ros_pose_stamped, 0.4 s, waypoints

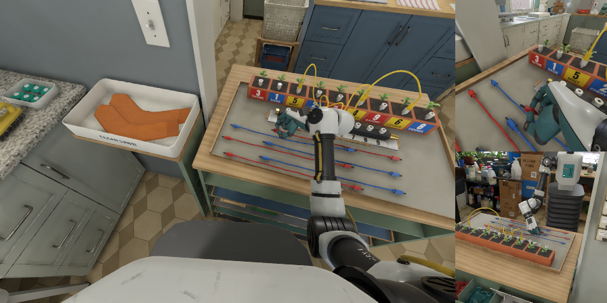R 533 -160 45, -11 54 -83, 99 13 -5, 1, tips 18 35 106, 19 58 108, 7 44 65, -10 41 58, -21 40 52. Base. Head 3 57. Camera 70 1 631, 53 3 -85, 6 -100 0
pose: {position: {x: 0.5332, y: -0.1605, z: 0.0447}, orientation: {x: -0.635, y: -0.716, z: -0.172, w: 0.232}}
gripper: {position: 0.0006}
thumb: {thumb_x: 0.0178, thumb_y: 0.0353, thumb_z: 0.1058}
index: {index_x: 0.0185, index_y: 0.0582, index_z: 0.1079}
middle: {middle_x: 0.0065, middle_y: 0.0436, middle_z: 0.0652}
ring: {ring_x: -0.0098, ring_y: 0.0407, ring_z: 0.0581}
little: {little_x: -0.0213, little_y: 0.0402, little_z: 0.0523}
base: {forward: 0.0000, left: 0.0000, turn_left: 0.000}
head: {pan: 0.057, tilt: 0.994}

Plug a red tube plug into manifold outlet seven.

pose: {position: {x: 0.5330, y: -0.1605, z: 0.0499}, orientation: {x: -0.635, y: -0.717, z: -0.171, w: 0.233}}
gripper: {position: 0.0000}
thumb: {thumb_x: 0.0182, thumb_y: 0.0438, thumb_z: 0.1014}
index: {index_x: 0.0203, index_y: 0.0485, index_z: 0.1025}
middle: {middle_x: 0.0066, middle_y: 0.0446, middle_z: 0.0631}
ring: {ring_x: -0.0102, ring_y: 0.0426, ring_z: 0.0559}
little: {little_x: -0.0212, little_y: 0.0410, little_z: 0.0512}
